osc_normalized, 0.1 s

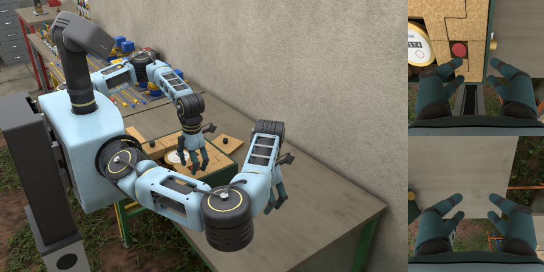R 402 -330 958, 0 0 -100, -1 -100 0, 44, tips 19 -31 131, 19 30 131, -19 30 131, -19 -31 131. L 348 -38 931, -1 0 -100, 1 -100 0, 45, tips 19 30 131, 19 -30 131, -19 -30 131, -19 30 131. Base. Camera -142 -898 1660, 45 72 -53, 84 -55 -3

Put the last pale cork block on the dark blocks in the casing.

[0.000, 0.000, 0.000, 0.000, 0.000, 0.000, 0.20, 0.000, 0.000, 0.000, 0.000, 0.000, 0.000, 0.000, 0.000, 0.000, 0.000, 0.000, 0.000, -0.007, 0.149, 0.007, 0.016, -0.012, 0.134, 0.17, 0.000, 0.000, 0.000, 0.000, 0.000, 0.000, 0.000, 0.000, 0.000, 0.000, 0.000, 0.000, 0.000, 0.000, 0.000]
